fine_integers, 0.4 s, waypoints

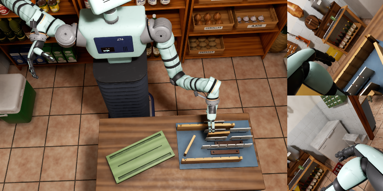R 320 -250 617, 77 60 -23, 49 -78 -38, 81, tips 13 -10 103, 18 89 104, 3 90 105. L 434 464 222, 13 14 -98, -99 9 -12, 81, tips 13 10 103, 18 -89 104, 3 -90 105. Base. Camera 910 164 1487, -45 -2 -89, 4 100 -4
31967,-24999,61711,-20489,-2691,-14143,8060,1260,-1034,10330,1783,8902,10427,338,8966,10527,43437,46371,22154,-20024,21644,224,8060,1275,1037,10330,1777,-8910,10423,342,-8960,10523,0,0,0

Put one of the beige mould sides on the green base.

31982,-25055,61713,-20494,-2684,-14141,8060,1258,-1031,10331,1785,8895,10429,337,8960,10529,39629,47822,19000,-21537,21931,923,8060,1269,1024,10334,1784,-8896,10429,340,-8945,10527,5,-27,1
